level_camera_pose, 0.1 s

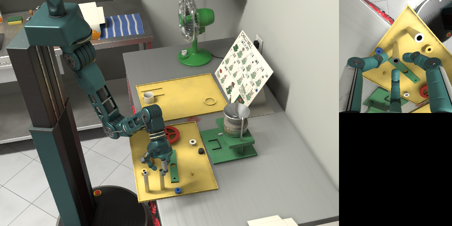R -84 1219 1107, 0 100 0, -35 0 94, 34, tips 0 -26 153, 22 12 153, -22 12 153. Base. Camera 1356, -3 64 77, 100 4 0
R479805527500600500465500594034t500500500i500500500m500500500 B500500500

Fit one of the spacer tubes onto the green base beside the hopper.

R479808527500600500466500594035
